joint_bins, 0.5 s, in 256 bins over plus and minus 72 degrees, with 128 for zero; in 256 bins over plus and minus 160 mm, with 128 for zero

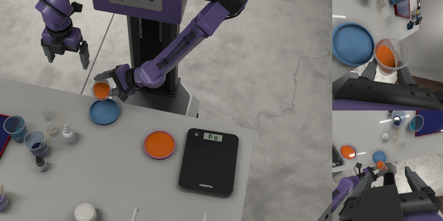R joints 152 -2 28 66 23 -107 60, 533 -81 300, 0 0 -100, 0 -100 0, 94. L joints 133 21 31 114 57 -33 128, 445 -31 74, 0 -84 -54, -38 -50 78, 53. Torso joints 733. Camera 1302 386 1359, -53 -12 -84, -23 97 1

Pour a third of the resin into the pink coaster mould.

128 128 128 128 128 128 128 255 120 127 127 118 131 105 153 139 128
